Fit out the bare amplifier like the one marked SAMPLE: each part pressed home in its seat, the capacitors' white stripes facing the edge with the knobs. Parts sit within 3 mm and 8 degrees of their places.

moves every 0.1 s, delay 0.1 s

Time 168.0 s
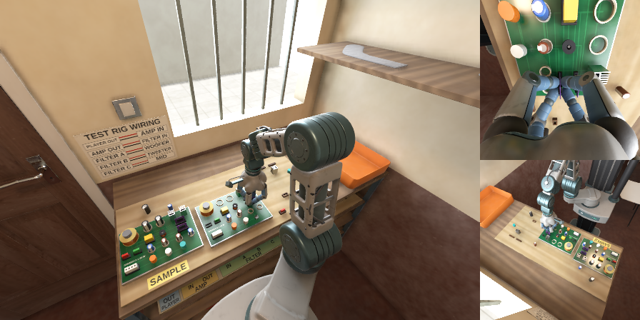C542 R510665374501600499532501595011t500486656i515500657m500516656r486500656e534556323

R500506500t500515491i473500482m501474483r525500484
R500509500m501474483
R500511500t500515492m501474483
R500511500t500516491i474500483m500475484r526500483
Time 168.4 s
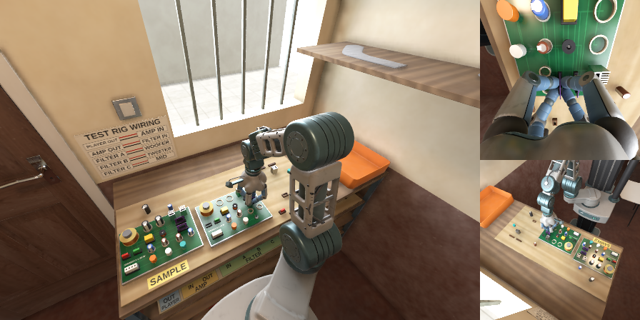C542 R510666375500600499532501595010t500486655i514500656m500515656r486500656e534556324

hold
hold
R500513500t500523485i463500472m500464473r536500472
R500515500t500527481i459500465m500460466r541500465
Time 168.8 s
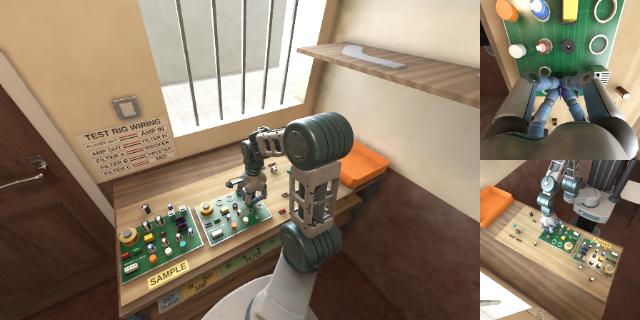C542 R510666375500600499532501595010t500486655i514500656m500515656r486500656e534556324

R500515500i458500464m500459466
R500515499r541500465
hold
hold
R499507500t500522486i464500472m500465473r536500472
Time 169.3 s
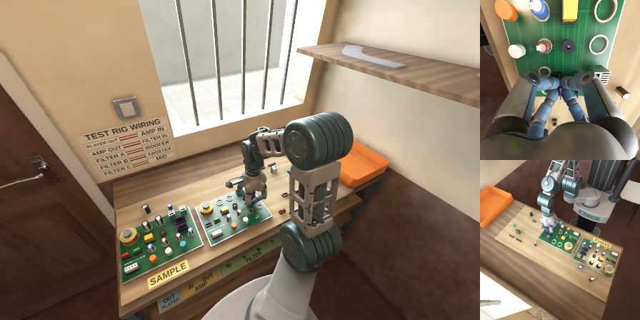C542 R510666375500600499532500595009t500487654i514500656m500515655r487500655e534556325

R498499501t500518490i470500479m500471480r529500480
R498497501t500514492i475500484m500476485r524500484
R498496501t500512494i478500487m500479488r521500487
R499496501t500511495i480500489m500482490r519500489
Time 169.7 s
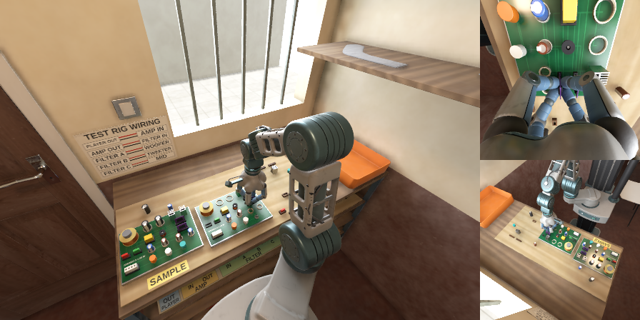C542 R510665374501600498532501595010t500486655i514500656m500515656r486500656e534556323

Rt500510496i482500490m500483491r517500491
R500499501t500509495i483500490m500484491r516500491
Rt500508496i484500491m500485492r515500492
hold
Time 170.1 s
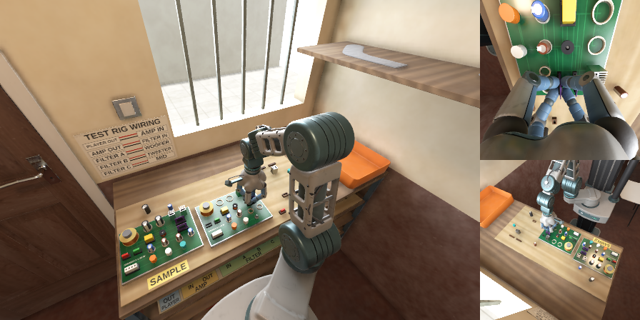C542 R510664374501600498532501595011t500486655i515500657m500516656r486500656e534556323

Ri485500491m500486492r514500492
Ri485500492m500486493r514500493
R500499501t500507496m500487493
R500497500i486500492r513500493
R500493500t500507497
R500490500
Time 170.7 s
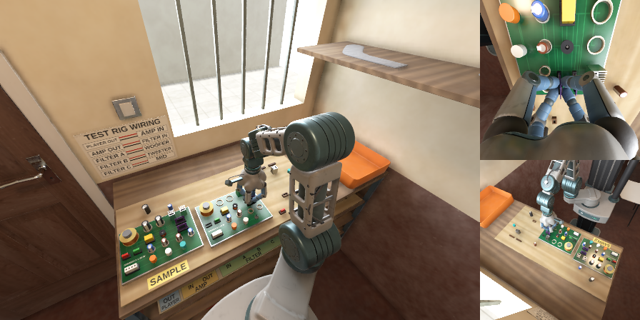C542 R510663375501600499532501595012t500485655i515500657m500516656r486500656e534556322

R500491500i486500493
hold
R500499499
hold
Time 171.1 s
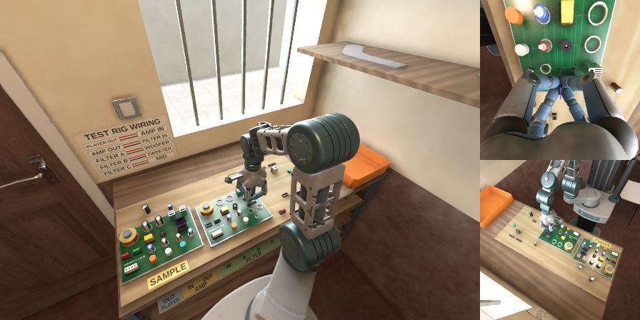C542 R510660375501600499532501595012t500485656i515500657m500516656r486500656e535555321

hold
R499502499503500496500
R499504498506500493500
R497504497507499491500
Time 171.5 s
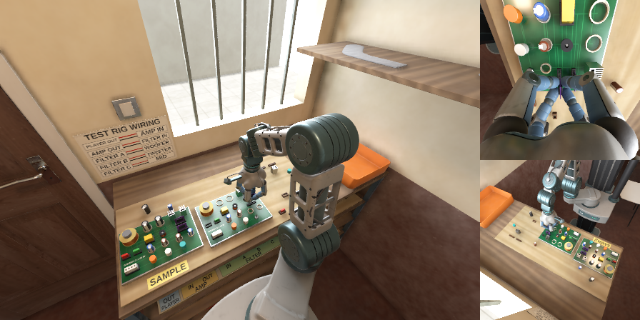C542 R510661374504600501532497595012t500485656i515500657m500516656r486500656e534555320

R498504498507499490500
R498505498507499490500
R498504498507500491500
R499502498505500495500
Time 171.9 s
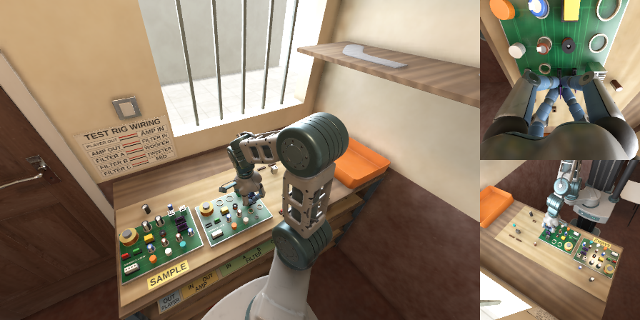C542 R509662374518598511529484594012t500485656i515500657m500516656r486500656e530555319

hold
hold
hold
R500500500
R501501500
